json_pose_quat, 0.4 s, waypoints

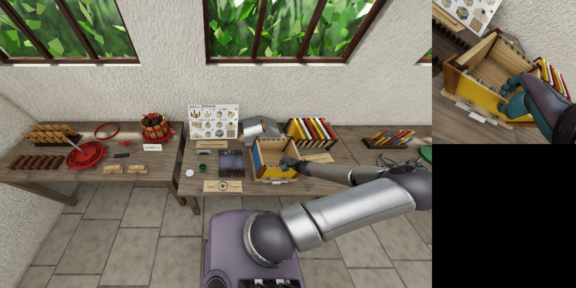R 466 -278 933, 1 2 -100, 100 0 1, 17, tips 14 31 124, 23 63 125, 6 63 125, -10 43 56, -22 40 54. Base. Head 0 52. Camera 17 151 1760, 61 0 -79, 0 -100 0
{"arm": {"position": [0.466, -0.278, 0.933], "rotation": [0.004, -0.708, -0.706, -0.010], "gripper": 0.017, "thumb": [0.014, 0.031, 0.124], "index": [0.023, 0.063, 0.125], "middle": [0.006, 0.063, 0.125], "ring": [-0.010, 0.043, 0.056], "little": [-0.022, 0.040, 0.054]}, "base": [0.000, 0.000, 0.000], "head": [0.000, 0.908]}

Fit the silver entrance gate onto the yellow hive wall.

{"arm": {"position": [0.466, -0.278, 0.964], "gripper": 0.022, "thumb": [0.014, 0.029, 0.124], "index": [0.023, 0.065, 0.126], "middle": [0.006, 0.065, 0.125], "ring": [-0.010, 0.041, 0.061], "little": [-0.022, 0.040, 0.056]}}
